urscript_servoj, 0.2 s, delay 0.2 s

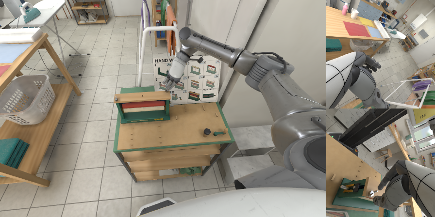R joints 57 49 -50 77 115 -87 -122, 659 -216 226, 24 36 -90, -84 55 -1, 8, tips 16 34 134, 17 67 135, 6 48 80, -11 43 72. L joints 65 82 -22 120 -108 80 -40, 591 238 644, 61 -69 -39, -58 -72 37, 104, tips 9 10 133, 25 -112 135, 6 -113 135, -11 -113 131. Torso joints 883. Base. Head -17 52. Camera 128 -22 755, 59 -18 -79, -29 -96 0
servoj([0.9992, 0.8521, -0.8640, 1.3463, 2.0141, -1.5232, -2.1210]) # right
rq_move(236) # right
set_thumb([0.016, 0.034, 0.134]) # right
set_index([0.017, 0.067, 0.135]) # right
set_middle([0.006, 0.048, 0.080]) # right
set_ring([-0.011, 0.043, 0.072]) # right
servoj([1.1291, 1.4286, -0.3832, 2.0901, -1.8780, 1.3922, -0.7065]) # left
rq_move(0) # left
set_thumb([0.009, 0.010, 0.133]) # left
set_index([0.025, -0.112, 0.135]) # left
set_middle([0.006, -0.113, 0.135]) # left
set_ring([-0.011, -0.113, 0.131]) # left
set_torso([0.883])
set_base([0.000, 0.000, 0.0000])
set_head([-0.2991, 0.9021])

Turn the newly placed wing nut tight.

servoj([0.9969, 0.8344, -0.8913, 1.3154, 2.0134, -1.5134, -2.1420]) # right
set_index([0.016, 0.068, 0.135]) # right
set_middle([0.006, 0.047, 0.080]) # right
servoj([1.1325, 1.4303, -0.3808, 2.0924, -1.8740, 1.3950, -0.7053]) # left
set_torso([0.882])
